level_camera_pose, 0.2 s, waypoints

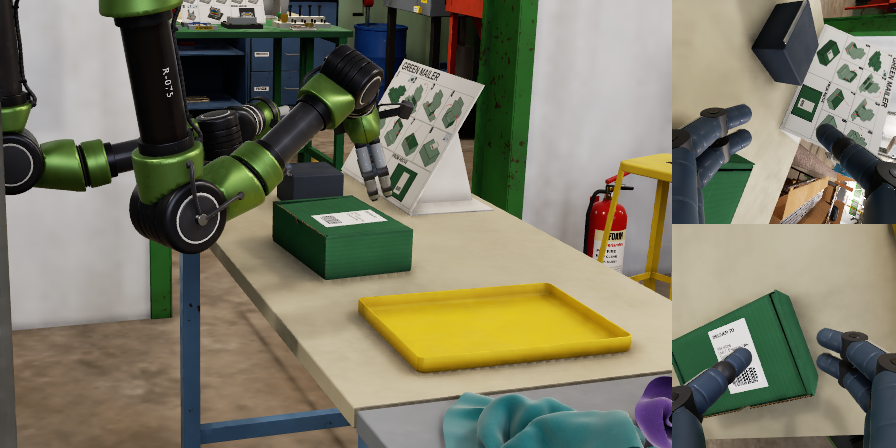R 78 413 1789, 26 92 30, 13 28 -95, 53, tips 0 -36 145, 12 35 147, -12 35 147. L -80 422 2067, 38 53 76, 30 -84 44, 53, tips 0 36 145, 12 -34 146, -12 -34 147. Base. Camera 1384, 1 26 96, 100 -3 0
R519603697526592530513528405053t500500500i500500500m500500500 L480606767538553576530416544053t500500500i500500500m500500500 B500500500

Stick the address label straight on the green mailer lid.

R522598690535588534506534406054 L480605767539553576530415544053i500500501
